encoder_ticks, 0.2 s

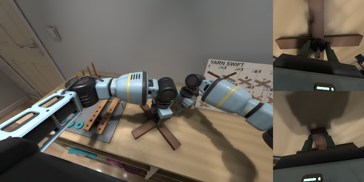R joints 105 24 -84 68 98 -87 -92, 569 -123 23, -23 24 -94, -72 -70 -1, 40. L joints 108 8 -87 88 80 -91 18, 477 -29 48, 0 0 -100, -88 -47 0, 50. Torso joints 398. Base. Head 14 43. Camera 198 20 488, 71 17 -68, 24 -97 0
3239,2326,1096,2825,3165,1062,1003,40,3271,2140,1060,3054,2959,1009,2253,50,398,0,0,2048,2205,2536

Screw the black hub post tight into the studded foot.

3238,2327,1096,2826,3165,1063,1002,39,3255,2138,1079,3053,2942,992,2569,50,398,0,0,2048,2203,2534
